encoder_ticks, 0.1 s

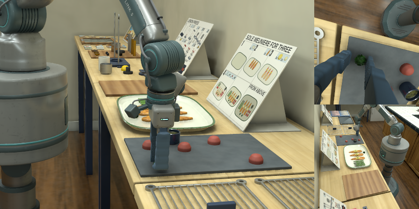R joints 61 53 89 5 43 -58, 331 -512 27, 1 10 -99, 13 99 11, 38. Torso joints 261. Base. Camera 9 -1530 430, 29 93 -25, 96 -29 3
2743,2654,3059,2109,2534,1391,38,261,0,0,2048

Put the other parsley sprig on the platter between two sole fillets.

2743,2661,3058,2110,2527,1390,38,261,0,0,2048
